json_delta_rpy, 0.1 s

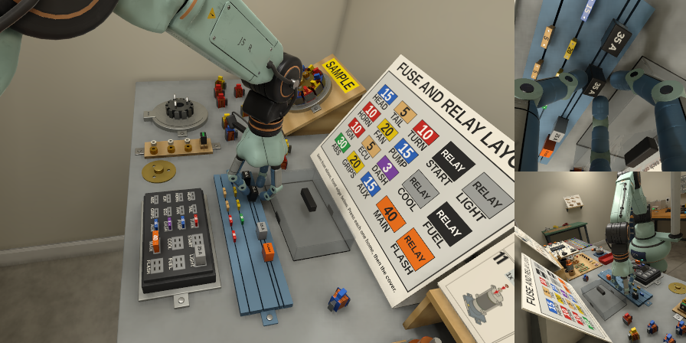R 504 279 40, 0 0 -100, 100 -10 0, 25, tips 0 -23 146, 17 10 146, -16 9 147. Base. Camera 311 -172 520, 29 69 -66, 95 -31 9

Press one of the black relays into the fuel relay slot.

{"arm": {"grip": 0.14, "index": {"index_x": -1.2, "index_y": -0.6, "index_z": 0.0}, "middle": {"middle_x": 1.1, "middle_y": -1.1, "middle_z": 0.0}}}
